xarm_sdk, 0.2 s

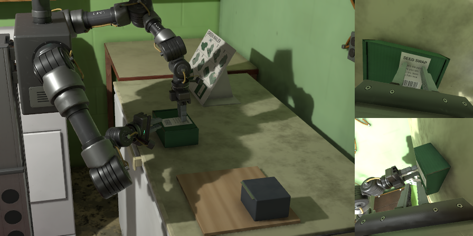R 442 -99 111, 80 59 -9, -12 0 -99, 16. L 564 -9 89, 7 0 -100, -1 -100 0, 36. Base. Camera 43 -1754 870, 25 88 -40, 96 -27 1
right.set_servo_cartesian([442.3, -99.2, 111.0, -95.3, 4.1, -54.1])
right.set_gripper_position(124)
left.set_servo_cartesian([563.8, -8.6, 89.4, -179.9, -4.1, -0.6])
left.set_gripper_position(278)
base.move(0.0, 0.0, 0.0)

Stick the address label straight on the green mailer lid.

right.set_servo_cartesian([439.0, -120.7, 116.5, -95.1, 3.9, -54.0])
left.set_servo_cartesian([539.0, -7.7, 83.8, -179.9, -4.1, -0.6])
